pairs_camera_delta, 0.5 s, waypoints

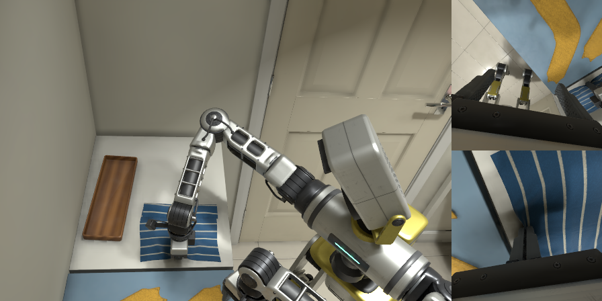R -144 319 1311, -10 69 72, -5 -72 69, 2. L 42 368 945, -9 71 70, -66 -57 49, 110. Base. Camera 1170, 9 -71 -70

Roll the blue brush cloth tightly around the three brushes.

R: position x=+1 y=-10 z=-5 rotation rx=-0.3 ry=+0.2 rz=-0.3 grip=-2 | L: position x=+0 y=+0 z=+0 | base forward=+0 left=+0 turn_left=+0.0
